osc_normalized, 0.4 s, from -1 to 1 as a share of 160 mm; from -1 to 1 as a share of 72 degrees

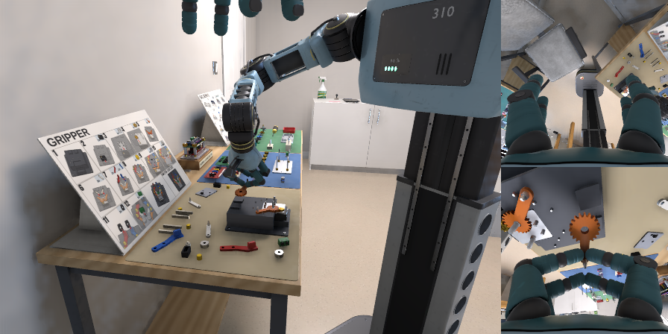R 327 -301 90, -28 -29 -91, 60 -80 7, 1, tips 19 -8 109, 19 9 110, -19 7 108, -19 -6 108. L 563 87 448, 0 0 -100, 0 -100 0, 112, tips 19 66 131, 19 -66 131, -19 -66 131, -19 66 131. Base. Camera 695 350 401, -47 -82 -33, -87 50 0

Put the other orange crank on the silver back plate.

[-0.111, 0.093, -0.004, 0.000, -0.003, 0.598, 0.99, 0.000, 0.000, 0.000, 0.000, 0.000, 0.000, 0.000, 0.000, 0.000, 0.000, 0.000, 0.000, -0.002, 0.002, 0.001, 0.000, 0.000, 0.000, -1.00, 0.000, 0.000, 0.000, 0.000, 0.000, 0.000, 0.000, 0.000, 0.000, 0.000, 0.000, 0.000, 0.000, 0.000, 0.000]
